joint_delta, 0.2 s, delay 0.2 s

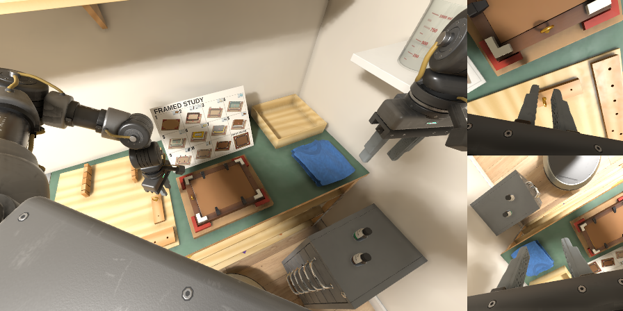R joints 132 24 -114 117 -67 32 157, 450 -170 461, 0 0 -100, -42 91 0, 50. L joints 83 59 -121 120 -58 -20 -117, 361 383 117, 0 0 -100, -99 -11 0, 20. Torso joints 840. Base. Head 20 52. Camera 121 25 769, 58 21 -79, 34 -94 0

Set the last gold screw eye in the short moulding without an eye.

R500500500499500500499500 L444569512449553497662500 B500500500 E500500
